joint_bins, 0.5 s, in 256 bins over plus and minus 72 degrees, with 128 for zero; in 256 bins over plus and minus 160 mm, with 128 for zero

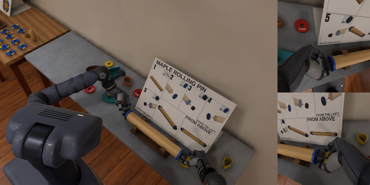R joints 17 48 -25 120 61 -59 58, 473 -131 859, -13 71 -69, 98 1 -18, 18, tips 14 22 124, 15 68 125, 7 44 68, -10 40 60, -21 40 54. L joints 30 55 -29 101 89 -80 55, 468 229 859, -45 -70 -55, -77 -1 64, 18, tips 16 -23 124, 17 -69 125, 7 -44 68, -10 -40 61, -21 -40 55. Torso joints 637. Base. Camera 19 -274 1795, 48 44 -76, 68 -73 0

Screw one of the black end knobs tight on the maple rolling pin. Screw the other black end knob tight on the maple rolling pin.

161 113 114 89 163 77 144 8 128 129 128 128 128 128 128 128 125 128 129 126 127 128 126 84 144 151 156 111 188 109 7 128 128 128 128 128 128 128 128 126 128 128 127 128 127 126 128 128 128 128
